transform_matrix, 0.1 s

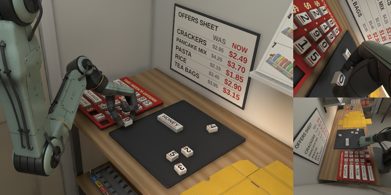R 402 254 58, 15 -39 -91, 95 31 2, 17, tips 19 31 149, 20 81 150, 8 52 86, -13 48 76. Camera 100 -685 775, 32 78 -53, 93 -36 2
matrix: -0.270 0.952 0.147 0.402 0.871 0.306 -0.386 0.254 -0.412 0.024 -0.911 0.058; gripper: 0.017; thumb: 0.019 0.031 0.149; index: 0.020 0.081 0.150; middle: 0.008 0.052 0.086; ring: -0.013 0.048 0.076

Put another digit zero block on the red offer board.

matrix: -0.271 0.952 0.139 0.362 0.871 0.304 -0.386 0.292 -0.410 0.016 -0.912 0.057; gripper: 0.013; thumb: 0.019 0.033 0.148; index: 0.020 0.079 0.149
